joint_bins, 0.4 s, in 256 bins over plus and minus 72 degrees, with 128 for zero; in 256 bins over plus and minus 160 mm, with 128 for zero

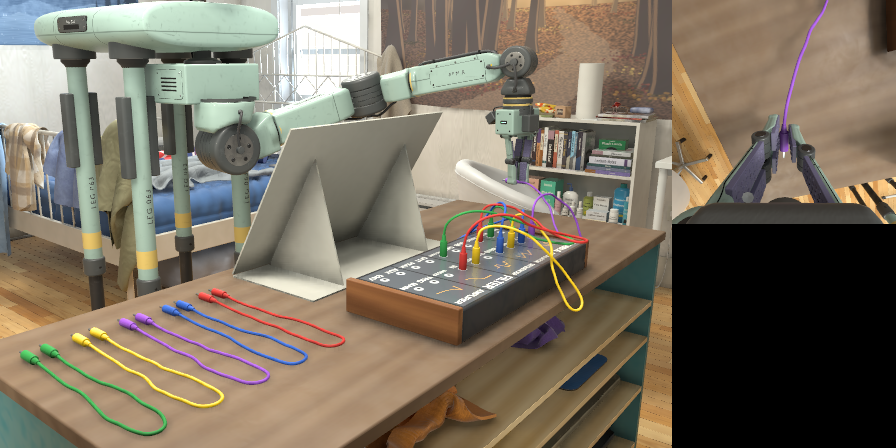R joints -76 106 86 63 -103 -98 28, 690 431 112, 4 0 -100, -28 -96 -1, 11. Torso joints 603. Base. Camera 1338 -927 368, -64 73 -24, 76 65 0

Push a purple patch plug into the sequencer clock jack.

133 134 129 132 126 131 65 21 128 128 128 128
